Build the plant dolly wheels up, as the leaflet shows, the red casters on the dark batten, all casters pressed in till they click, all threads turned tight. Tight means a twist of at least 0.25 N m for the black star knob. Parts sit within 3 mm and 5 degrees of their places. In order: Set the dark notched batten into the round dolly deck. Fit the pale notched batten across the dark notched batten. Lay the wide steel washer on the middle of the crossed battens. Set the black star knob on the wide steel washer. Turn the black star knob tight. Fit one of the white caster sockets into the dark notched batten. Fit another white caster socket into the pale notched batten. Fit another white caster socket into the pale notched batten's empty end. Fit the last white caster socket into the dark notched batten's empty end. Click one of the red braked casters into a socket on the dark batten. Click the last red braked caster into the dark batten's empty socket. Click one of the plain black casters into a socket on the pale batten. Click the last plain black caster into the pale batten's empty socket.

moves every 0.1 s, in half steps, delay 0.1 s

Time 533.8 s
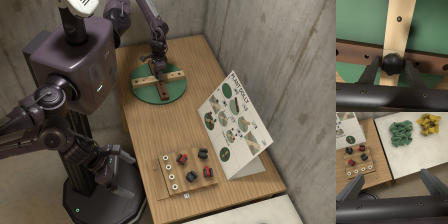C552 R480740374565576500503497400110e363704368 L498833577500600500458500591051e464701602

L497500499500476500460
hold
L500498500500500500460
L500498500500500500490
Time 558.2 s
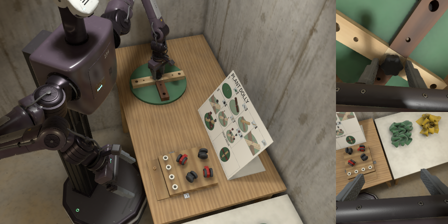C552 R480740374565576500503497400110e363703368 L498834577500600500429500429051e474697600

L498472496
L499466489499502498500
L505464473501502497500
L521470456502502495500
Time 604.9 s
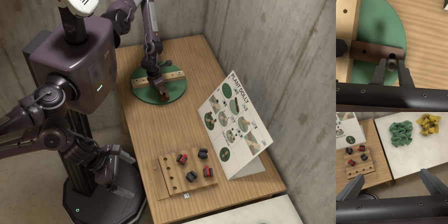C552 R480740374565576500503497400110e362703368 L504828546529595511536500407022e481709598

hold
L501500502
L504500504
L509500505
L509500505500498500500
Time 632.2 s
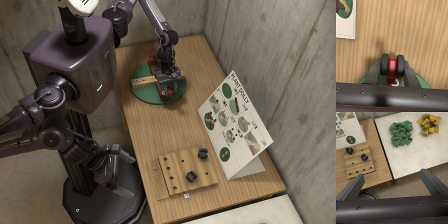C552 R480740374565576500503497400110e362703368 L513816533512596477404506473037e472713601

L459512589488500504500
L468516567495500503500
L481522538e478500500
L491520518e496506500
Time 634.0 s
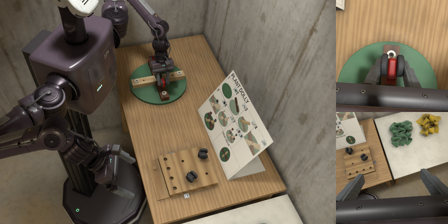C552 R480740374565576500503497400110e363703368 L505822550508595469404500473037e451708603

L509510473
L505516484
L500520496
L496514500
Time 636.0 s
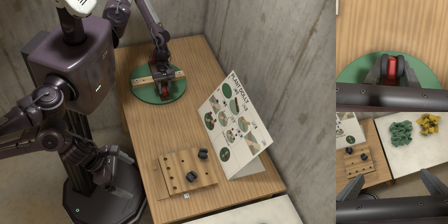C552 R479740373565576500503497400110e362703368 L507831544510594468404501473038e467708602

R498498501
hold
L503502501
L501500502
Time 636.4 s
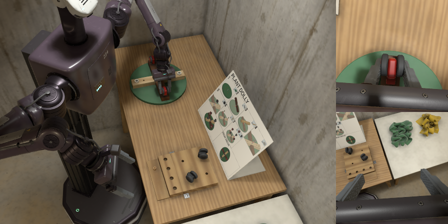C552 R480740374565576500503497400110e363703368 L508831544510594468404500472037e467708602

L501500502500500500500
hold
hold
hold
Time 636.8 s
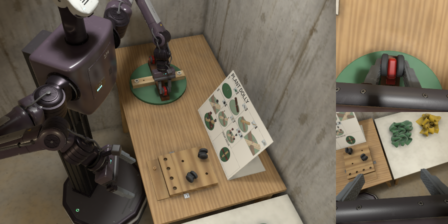C552 R480740374565576500503497400110e363703368 L508831544509594468404500472037e467708602

L498500501500500500500
hold
hold
hold
L498500501500500500516
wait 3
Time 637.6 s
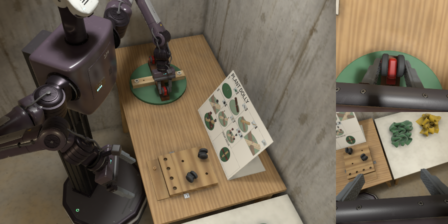C552 R480740374565576500503497400110e363703368 L508831545509594468404500472050e467708602

hold
hold
L498482501
L499466503
L500452500502500499500
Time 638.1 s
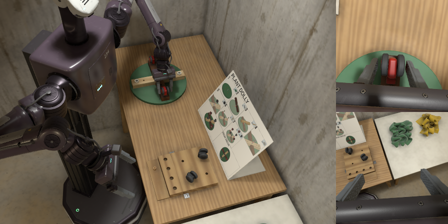C552 R480740374565576500503497400110e362703368 L508829545509594468404500472053e466708602

L500446496
L502454481502498499500
L507466461504494498500
L516478434509490496500
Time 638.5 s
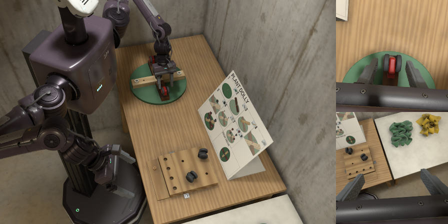C552 R480740374565576500503497400110e363703368 L508819543510595469404501472053e459705603

L521488416516486492503
L522494409520484490500
L524498408519482488500
L523500402514482488500
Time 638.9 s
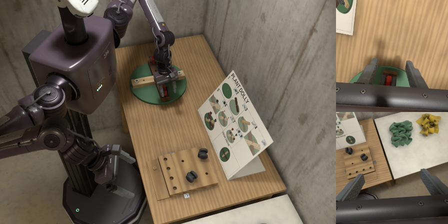C552 R480740374565576500503497400110e363703368 L512816526517597481407509463053e476710600

L525502392507482492500e658544395
L525502383499482494500e641534379
L523502379491484500500
L519504377486486503503
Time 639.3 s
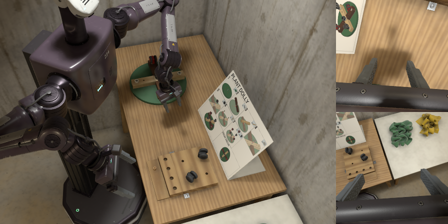C552 R480740374565576500503497400110e362703368 L518817503526596490414518452056e509720579

L520504378485486505500
L520502378485486505500
L522502378485486505500
L522504378487488504500e530516403
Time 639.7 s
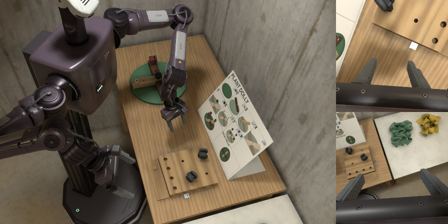C552 R480740374565576500503497400110e362703368 L523818475524595482419509441059e522726557

L523504379487488504500
L525504383490488503503
L524506386494488501500
L523510397497490499500
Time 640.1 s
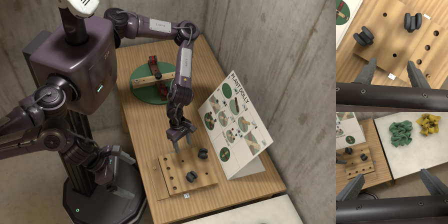C552 R480740373565576500503497400110e362703368 L529819448523594476425501433059e527730535

L520512414497492499500
L516516438499494498500
L512518465
L506514486
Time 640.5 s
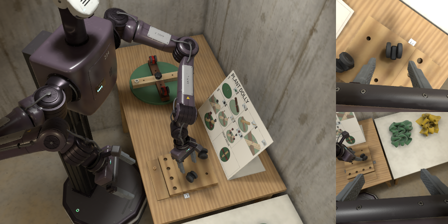C552 R480740373565576500503497400110e362703368 L533822428524594477430501429062e525733516

hold
hold
hold
hold
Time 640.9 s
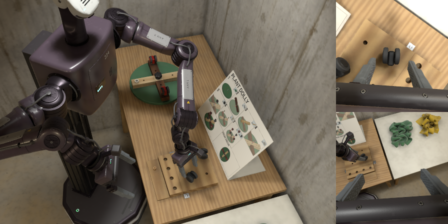C552 R480740374565576500503497400110e362703368 L534824426525594477430501429062e524734513

hold
hold
L500498504
hold
hold
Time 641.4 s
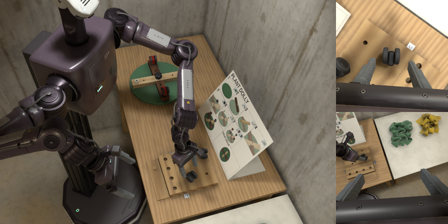C552 R480740373565576500503497400110e362703368 L534824426525594477430501429062e524734513

hold
L504514498498500501494
L509532496498498501488
L511544495
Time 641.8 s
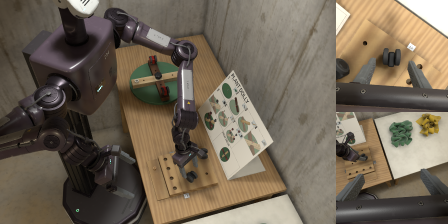C552 R480740373565576500503497400110e362703368 L535826426524594476430500428062e524735513

L510548493
L505540497
L502526499497500499500
hold
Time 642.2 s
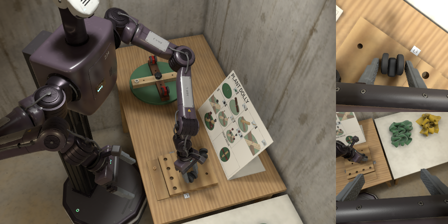C552 R480740373565576500503497400110e362703368 L537836424524594476431500428050e521739510

L499502503
hold
L499498503500500500460
L499498503500500500460
L499498503500500500460
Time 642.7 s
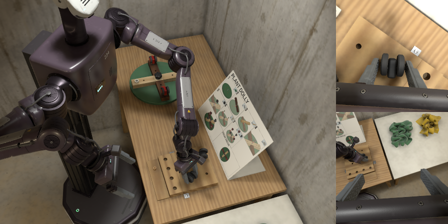C552 R480740373565576500503497400110e362703368 L537837424525594476431500428050e521740510

hold
L499498503500500500460
L499498503500500500490
L499498503500500500490
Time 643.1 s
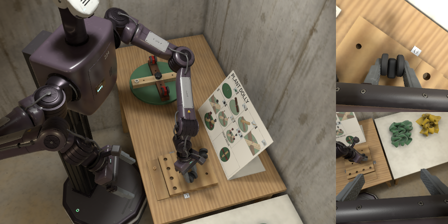C552 R480740373565576500503497400110e362703368 L537837424524594476431500428037e521740510

L499498503500500500490
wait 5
L499482503
L497464504
L499446507500498500500
L497436517500496500500
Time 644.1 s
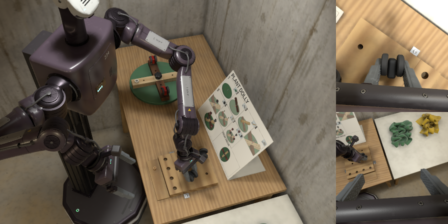C552 R480740373565576500503497400110e362703368 L537833424525594476431500428037e522738511

L498440541500492500500
L500452567501490502500
L502466595499486503500
L502478617499482503500
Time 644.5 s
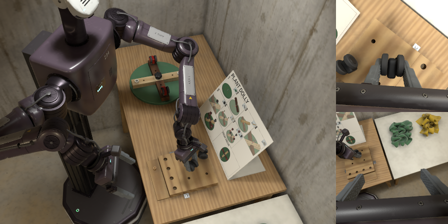C552 R480740373565576500503497400110e362703368 L537821432525594477435500424037e525733520

L500490627497480504500
L499496630497478504500e488484611
L497498629500476504500
L496498627502476504500
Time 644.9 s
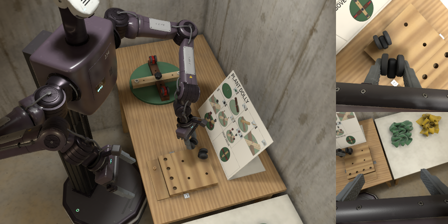C552 R480740374565576500503497400110e362703368 L538818459527594480447497415037e525730545

L494500628502474504500
L493500631503472501500
L493498631503472501500
L489500631504472503500
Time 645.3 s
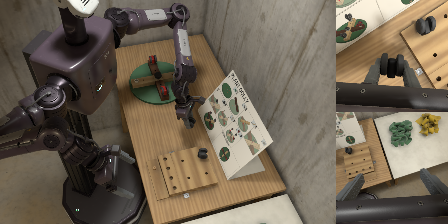C552 R480740373565576500503497400110e362703368 L537818487528595486465497406037e516727568

L486500630505472502500
L485498628504472500500
L483498629504470500500
L482498630506472499500
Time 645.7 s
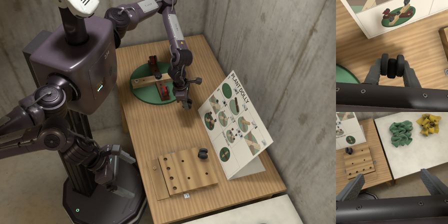C552 R480740374565576500503497400110e362703368 L534818515529596495486499401037e501720587

L478500627505474497500
L478498627503474496500
L475498626500476496500
L473498625499478494500e397452526
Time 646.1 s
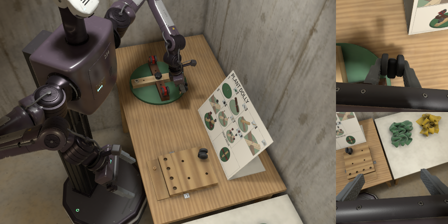C552 R480740374565576500503497400110e362703368 L530818544531595504507502400037e481711599

L474500622498480492500e399460517
L476502619498482492500e420462506
L480508604499486494500e446468500
L484512584500488496500e468480498
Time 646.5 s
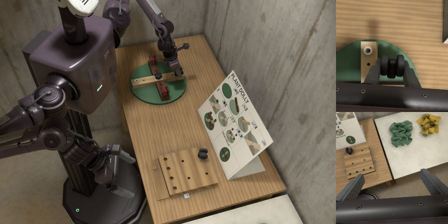C552 R480740374565576500503497400110e362703368 L525818571534594508522500402037e460701603

L494516555e487494500
L502516530
L502510513500500500500
hold
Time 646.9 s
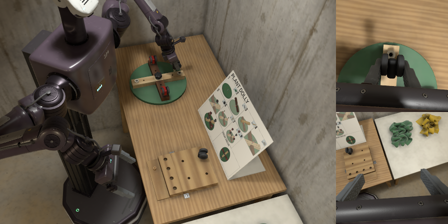C552 R480740374565576500503497400110e363703368 L524821584536593510527500404037e456699602

hold
L497498499
L500500500
L510502502
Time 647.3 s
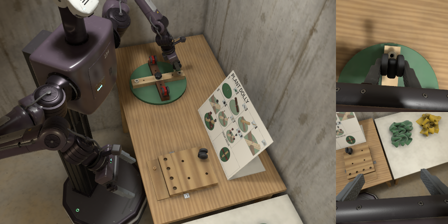C552 R480740374565576500503497400110e363703368 L524822584536593510527500404037e456699602

L521502505
L528506506
L526510507
L515516504
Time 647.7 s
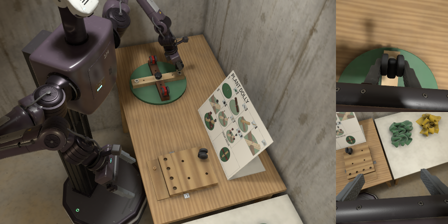C552 R480740374565576500503497400110e363703368 L528823585536593510527500404037e460701603

L505518502
L498512501
hold
hold
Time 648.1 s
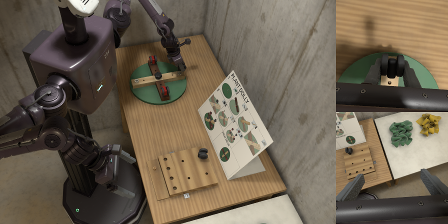C552 R480740374565576500503497400110e363703368 L531827586536593510527500404037e464703602

hold
L497498499
hold
L498498496
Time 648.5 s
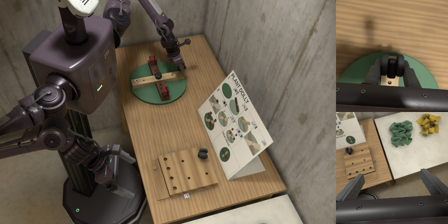C552 R480740374565576500503497400110e363703368 L530827586536593510527500404037e464703602

L497498495
hold
hold
L496506497
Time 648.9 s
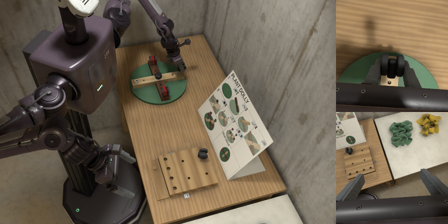C552 R480740374565576500503497400110e363703368 L530827586536593510527500404037e464703602

L496516497
L496520497
L496520497
L496520497
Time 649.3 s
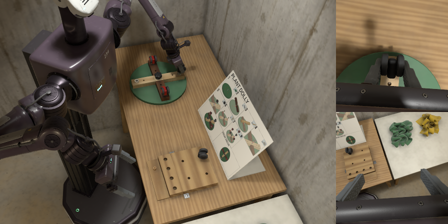C552 R480740374565576500503497400110e363703368 L530830586536593510527500404037e466704602

L496520496
L496530497498500501500
L496536497
L496536496
